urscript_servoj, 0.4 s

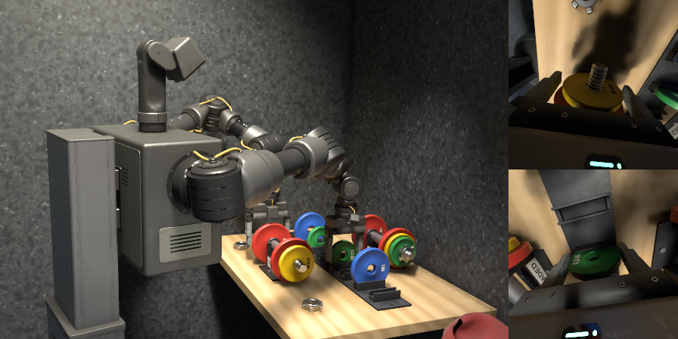R joints 98 -17 -135 42 -61 39 -101, 640 -6 899, 0 0 -100, -97 22 0, 86. L joints 107 24 -118 109 -65 8 -110, 498 185 918, 0 0 -100, 98 -22 0, 110. Torso joints 721. Base. Camera -422 -1141 1436, 54 82 -18, 84 -54 2
servoj([1.7173, -0.2888, -2.3505, 0.7345, -1.0585, 0.6850, -1.7650]) # right
rq_move(55) # right
servoj([1.8604, 0.4141, -2.0563, 1.8954, -1.1428, 0.1337, -1.9180]) # left
rq_move(0) # left
set_torso([0.721])
set_base([0.000, 0.000, 0.0000])

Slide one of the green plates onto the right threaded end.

servoj([1.7976, -0.2217, -2.2306, 0.9165, -1.1065, 0.5962, -1.7091]) # right
rq_move(79) # right
servoj([1.9650, 0.4125, -2.0442, 1.8697, -1.1735, 0.2499, -1.9419]) # left
set_torso([0.722])
set_base([0.000, 0.000, -0.0001])
